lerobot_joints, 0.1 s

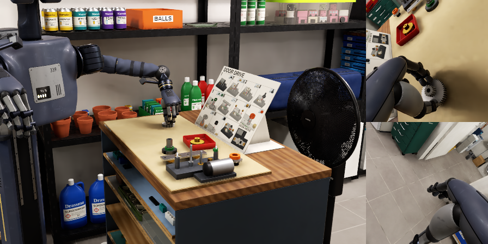R joints 3 113 14 121 96 -61 39, 454 -353 306, 0 0 -100, 100 0 0, 96, tips 15 -12 123, 21 106 124, 4 106 125, -13 107 122, -28 104 102. L joints 104 137 -110 98 114 -69 -76, 165 594 39, 0 0 -100, -86 50 0, 33, tips 15 -23 124, 24 -70 125, 7 -71 125, -10 -40 66, -21 -39 60. Torso joints 667. Base. Camera 1283 -883 590, -55 78 -29, 82 58 0
{"right_j1.pos": 2.8, "right_j2.pos": 113.3, "right_j3.pos": 14.0, "right_j4.pos": 121.1, "right_j5.pos": 96.1, "right_j6.pos": -61.4, "right_j7.pos": 39.3, "right_grip.pos": 100, "right_thumb_x.pos": 14.9, "right_thumb_y.pos": -12.0, "right_thumb_z.pos": 123.1, "right_index_x.pos": 21.1, "right_index_y.pos": 105.6, "right_index_z.pos": 124.2, "right_middle_x.pos": 3.9, "right_middle_y.pos": 106.3, "right_middle_z.pos": 125.3, "right_ring_x.pos": -12.5, "right_ring_y.pos": 106.7, "right_ring_z.pos": 121.6, "right_little_x.pos": -28.2, "right_little_y.pos": 104.4, "right_little_z.pos": 102.2, "left_j1.pos": 103.7, "left_j2.pos": 137.3, "left_j3.pos": -110.1, "left_j4.pos": 98.5, "left_j5.pos": 114.4, "left_j6.pos": -68.8, "left_j7.pos": -76.1, "left_grip.pos": 34, "left_thumb_x.pos": 15.0, "left_thumb_y.pos": -22.5, "left_thumb_z.pos": 124.5, "left_index_x.pos": 23.8, "left_index_y.pos": -70.4, "left_index_z.pos": 125.3, "left_middle_x.pos": 6.7, "left_middle_y.pos": -70.8, "left_middle_z.pos": 125.3, "left_ring_x.pos": -10.1, "left_ring_y.pos": -40.2, "left_ring_z.pos": 65.9, "left_little_x.pos": -21.1, "left_little_y.pos": -38.7, "left_little_z.pos": 59.6, "t1.pos": 667.3, "forward.pos": 0.0, "left.pos": 0.0, "turn_left.pos": 0.0}

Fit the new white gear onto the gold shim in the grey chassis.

{"right_j1.pos": 2.7, "right_j2.pos": 113.3, "right_j3.pos": 14.1, "right_j4.pos": 121.1, "right_j5.pos": 96.1, "right_j6.pos": -61.4, "right_j7.pos": 39.4, "right_grip.pos": 100, "right_thumb_x.pos": 14.9, "right_thumb_y.pos": -12.0, "right_thumb_z.pos": 123.1, "right_index_x.pos": 21.1, "right_index_y.pos": 105.6, "right_index_z.pos": 124.3, "right_middle_x.pos": 3.9, "right_middle_y.pos": 106.3, "right_middle_z.pos": 125.3, "right_ring_x.pos": -12.6, "right_ring_y.pos": 106.7, "right_ring_z.pos": 121.6, "right_little_x.pos": -28.2, "right_little_y.pos": 104.3, "right_little_z.pos": 102.2, "left_j1.pos": 103.7, "left_j2.pos": 137.4, "left_j3.pos": -110.1, "left_j4.pos": 98.5, "left_j5.pos": 114.3, "left_j6.pos": -68.7, "left_j7.pos": -76.1, "left_grip.pos": 28, "left_thumb_x.pos": 15.0, "left_thumb_y.pos": -27.5, "left_thumb_z.pos": 124.5, "left_index_x.pos": 23.8, "left_index_y.pos": -66.4, "left_index_z.pos": 125.3, "left_middle_x.pos": 6.7, "left_middle_y.pos": -66.8, "left_middle_z.pos": 125.3, "left_ring_x.pos": -10.2, "left_ring_y.pos": -40.2, "left_ring_z.pos": 65.7, "left_little_x.pos": -20.7, "left_little_y.pos": -38.7, "left_little_z.pos": 59.7, "t1.pos": 667.3, "forward.pos": 0.1, "left.pos": -0.1, "turn_left.pos": 0.0}
